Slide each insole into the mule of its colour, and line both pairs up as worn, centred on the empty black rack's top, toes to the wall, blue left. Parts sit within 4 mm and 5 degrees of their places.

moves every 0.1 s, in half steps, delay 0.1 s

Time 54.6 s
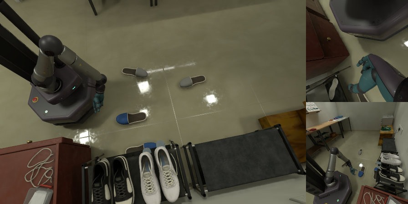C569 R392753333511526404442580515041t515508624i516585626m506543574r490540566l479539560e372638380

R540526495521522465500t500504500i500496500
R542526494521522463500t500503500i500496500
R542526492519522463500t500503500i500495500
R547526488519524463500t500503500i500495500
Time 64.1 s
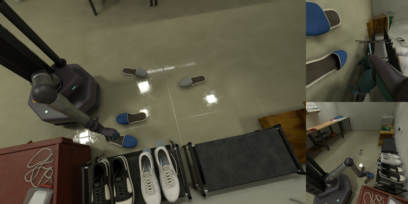C569 R421781284513579440598500521050t515503624i515592625m506544575r490540566l479539560e368654325

R606454432483498495500
R604462424484496497500
R598472412484498497500
R593480405487498495500
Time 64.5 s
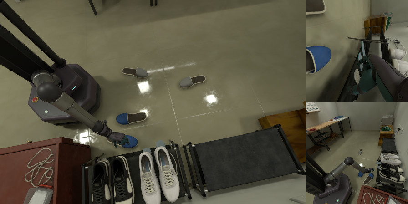C569 R440773273515572432598500522051t515502624i515592625m506544575r490540566l479539560e371657327

R578490411489498496500
R559496422491498496500
R534500447
R515500474
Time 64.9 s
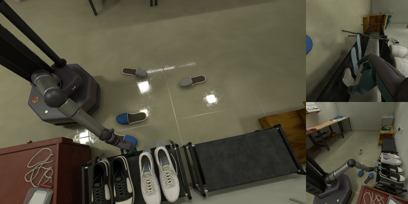C569 R454770257517567428597500523051t515502624i515592625m506544575r490540566l479539560e374666322

hold
hold
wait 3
R500498500
hold
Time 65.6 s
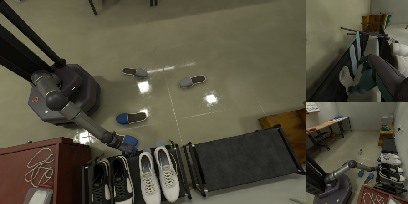C569 R456770254518566427597500524051t515502624i515592625m506544575r490540566l479539560e374669320

hold
R506512479494500499500
R512524456488502498500
R516536438482502497500
R517536432483502495500
R519540430
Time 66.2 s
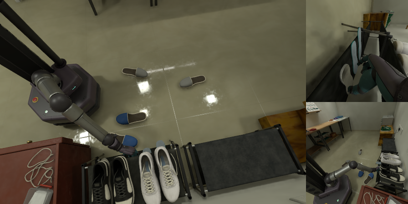C569 R458774248518562423597500523051t515502624i515592625m506544575r490540566l479539560e376675319

R517544430
R510538445
R504530466498500500500
hold
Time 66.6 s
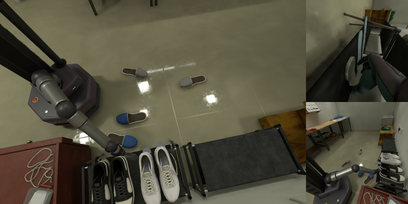C569 R461781236518558420597500522051t515502624i515592625m506544575r490540566l479539560e376690313

hold
hold
Rt501507500i500494500
Rt501513500i500488500
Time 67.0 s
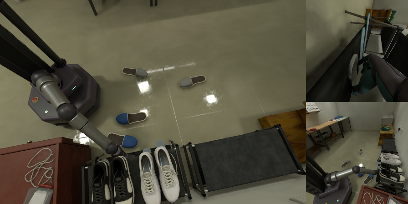C569 R462782235519557420597500523051t514502624i515592625m506544575r490540566l479539560e375693312

Ri500488500
Rt502501500i501497500
Rt502504500i501496500m500500498r500500499l500500499
Rt502504500i501496500m500500497r500500497l500500498
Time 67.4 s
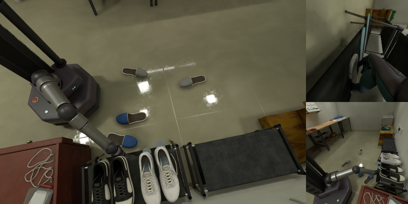C569 R462783234519557420597500523036t513511624i514582625m506544574r490540566l479539559e375693312

R497504506502500500500m500500497l501500497
R492502523508500501500t502504500i501496500m500500497r500500497
R488500543516500503500
R485500560519500506500t502504500i501495500m500500497r500501498l500501498
R484500566523500506500
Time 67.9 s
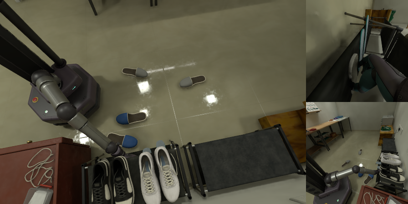C569 R461782237518559422597500523033t513514624i514580625m506544570r490540562l479539556e375691312

R483500568523500506500
R484500566523500506500t503505500
R483500568523500506500
R483500568523500506500
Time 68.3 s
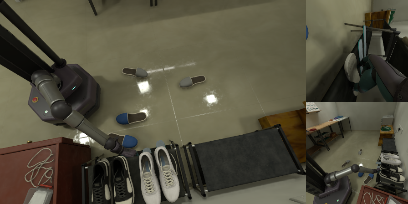C569 R458782248516569430597500522032t513514624i514579625m506544568r490541561l479540555e373682312

R483500568523500506500
R484500564523500506500t502503500
R489502547t501501500i501499500
Rt500499500i500501500
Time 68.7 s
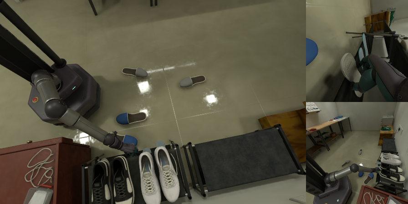C569 R456782259514578439598500522031t513515624i514579625m506544568r490541561l479540555e369676312

R496504511t500496500i500504500
Rt500494500i500506500
Rt502488500i501511500m500500503r500500502l500500502
Rt503488500i502512500m500500504r500499503l500499502
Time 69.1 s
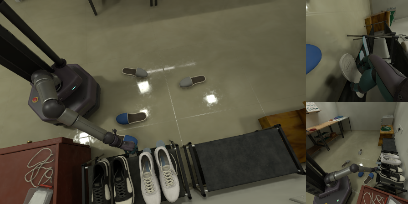C569 R455782262513580442598500522036t512512624i513582625m506544568r490541561l479540555e368675311

Rt504490500i503510500m500500504l500499503
R497502504502500500500t504494500i503505500m500500503r500500502
Rt503499500i502501500m500500502r499500503l500500502
Rt502507501i501494501m500500499r499500500l501500500
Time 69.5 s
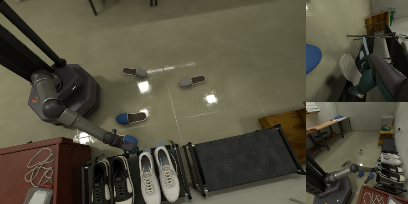C569 R455782262513580442597500522054t513500624i514594625m506544573r491540564l479539558e368675311

Ri501493501m500500497r500500498l500501498
R497504506t502508501r500500497
R492502521t502505500i501495500m500500497r500500497l500501498
R489502539502500498500
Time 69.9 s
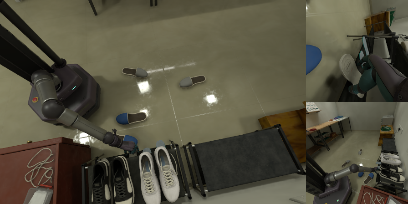C569 R455782262514580442598500522048t513504625i515591626m506544571r490540563l478540557e367675311

R488506541
R491508527t503497500i500502500m500500505r500500504l501498503
R496506511500500500500
hold
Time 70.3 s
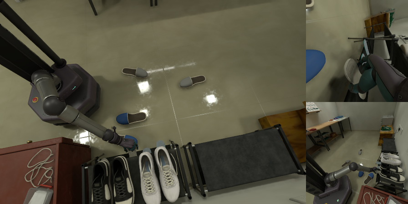C569 R454783267514581443597499522043t515507625i515587625m506543570r490540562l479540557e370672315

Rl500500501
R500498502l500501501
hold
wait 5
R502498498t500505500i500494500
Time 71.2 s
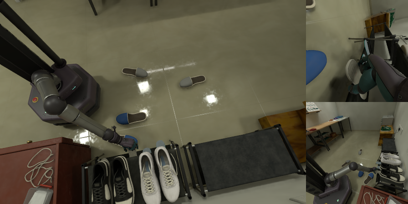C569 R454783268514581443597499522047t515504625i515589625m506544574r490540566l479539560e371672315

Rt500511500i500488500
Rt500511500i500488500
Rt500510500i500490500
Rt500502500i500497500
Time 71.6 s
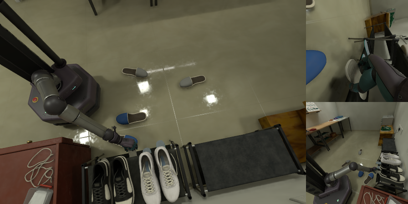C569 R454783268514581443597499522037t515511625i515581626m506544574r490540566l479539560e371672315

Rt501507499i501492499m500500497r500500498l500500498
Rt501513498i501486498r500500497
Rt501514499m500500497l501500497
R498498502t501517498i502485498m500500497r500500497
